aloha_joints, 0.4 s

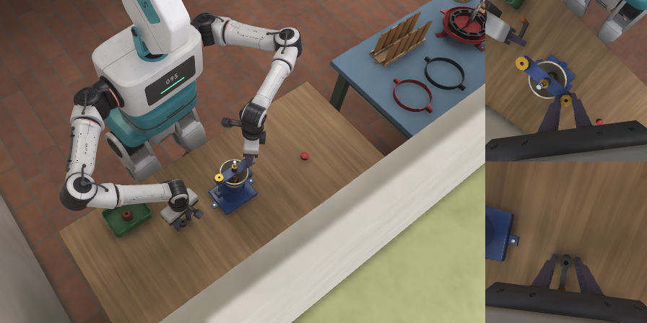R joints 97 44 -124 111 -96 61 65, 405 -215 16, 0 0 -100, 3 -100 0, 46. L joints 105 23 -98 95 -77 87 -67, 451 67 204, 0 0 -100, -67 74 0, 26. Torso joints 338. Base. Camera 942 -532 1546, -32 37 -87, 70 71 4
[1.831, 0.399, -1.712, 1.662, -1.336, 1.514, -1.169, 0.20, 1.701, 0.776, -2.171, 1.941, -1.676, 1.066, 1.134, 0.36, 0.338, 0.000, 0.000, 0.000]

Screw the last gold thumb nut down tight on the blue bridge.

[1.783, 0.406, -1.653, 1.663, -1.377, 1.556, -2.119, 0.00, 1.701, 0.776, -2.172, 1.941, -1.676, 1.065, 1.134, 0.36, 0.338, 0.000, 0.000, 0.000]
